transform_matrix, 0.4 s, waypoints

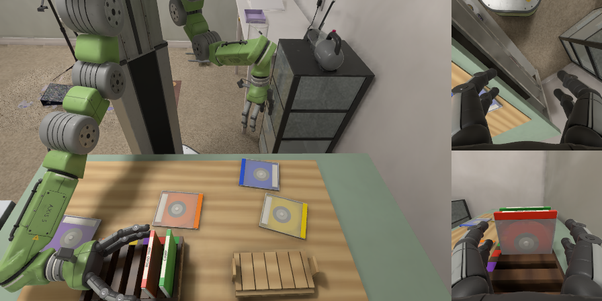R 499 -489 108, 76 65 -1, 65 -76 0, 126, tips 18 -72 146, 18 72 146, -18 72 147, -18 -72 147. L 423 119 85, 10 1 -99, 0 100 1, 100, tips 18 59 147, 18 -58 147, -18 -59 147, -18 59 147. Base. Camera 729 -508 662, -39 54 -75, 79 61 4
right matrix: 0.005 0.645 0.764 0.499 0.004 -0.764 0.645 -0.489 1.000 -0.001 -0.006 0.108; gripper: 0.126; thumb: 0.018 -0.072 0.146; index: 0.018 0.072 0.146; middle: -0.018 0.072 0.147; ring: -0.018 -0.072 0.147
left matrix: -0.995 0.002 0.104 0.423 0.002 1.000 0.007 0.119 -0.104 0.007 -0.995 0.085; gripper: 0.100; thumb: 0.018 0.059 0.147; index: 0.018 -0.058 0.147; middle: -0.018 -0.059 0.147; ring: -0.018 0.059 0.147
base: 0.000 0.000 0.000

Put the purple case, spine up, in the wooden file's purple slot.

right matrix: 0.411 0.542 0.733 0.429 -0.060 -0.786 0.615 -0.493 0.910 -0.297 -0.290 0.141
left matrix: -0.995 0.002 0.104 0.423 0.003 1.000 0.008 0.119 -0.104 0.008 -0.995 0.085; gripper: 0.101; ring: -0.018 0.058 0.147
